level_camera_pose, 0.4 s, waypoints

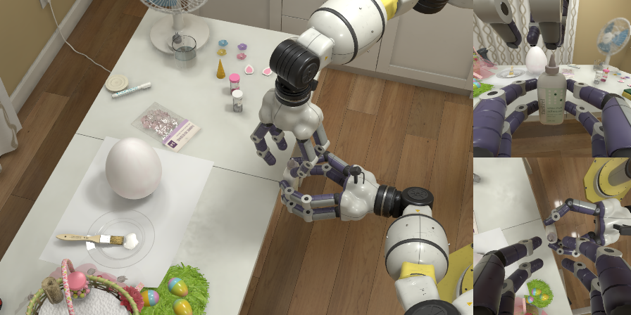R 98 1435 1100, -1 100 -1, 84 0 -54, 46, tips 29 -36 234, 29 36 234, -29 35 235, -29 -35 234. L 116 1566 1119, -92 13 38, 38 0 92, 56, tips 30 40 234, 29 -42 234, -29 -42 234, -29 41 234. Camera 1670, -2 79 61, 100 3 0
R525859525499600499584500446046t500500500i500500500m500500500r500500500 L529892530408513538538500592056t500500500i500500500m500500500r500500500

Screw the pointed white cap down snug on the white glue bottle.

R534847538500600500584500446046i500500501m500500499 L519891519408513537537500593042t500474491i500540486m500540485r500464488
